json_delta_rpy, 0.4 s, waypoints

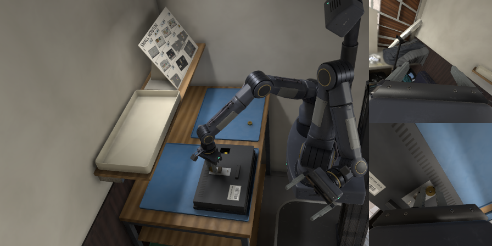R 518 113 82, 0 0 -100, 87 -50 0, 24. L 116 469 372, 73 68 -8, 66 -66 35, 110. Base. Camera 140 1203 1370, 30 -70 -65, -95 -25 -17

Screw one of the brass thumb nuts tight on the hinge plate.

{"right": {"position": {"x": 0.1, "y": 0.9, "z": 0.7}, "rotation": {"roll": -0.1, "pitch": 0.1, "yaw": -17.9}, "grip": 0.13}, "left": {"position": {"x": 0.0, "y": -0.6, "z": 0.2}, "rotation": {"roll": 0.1, "pitch": -0.1, "yaw": 0.0}}, "base": {"forward": 0.0, "left": 0.3, "turn_left": 0.0}}
